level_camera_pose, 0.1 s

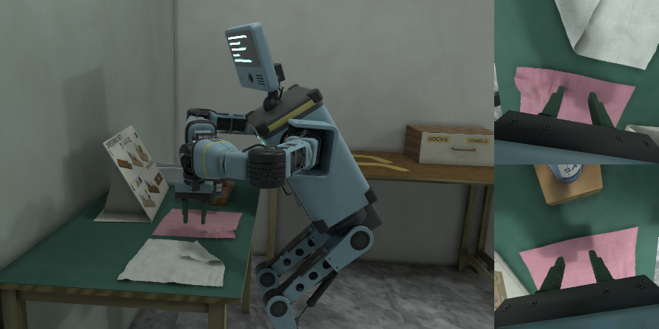R -134 483 1537, 0 100 1, 100 0 -9, 46. L -149 483 1330, 1 100 0, -100 1 9, 45. Base. Camera 1316, 1 22 98, 100 -3 0
R467621634500600501600500491046 L463621583501600500400501509045 B500500500

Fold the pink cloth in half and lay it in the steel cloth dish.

R467623635500600499600500490046 L463622582501600501400501508045
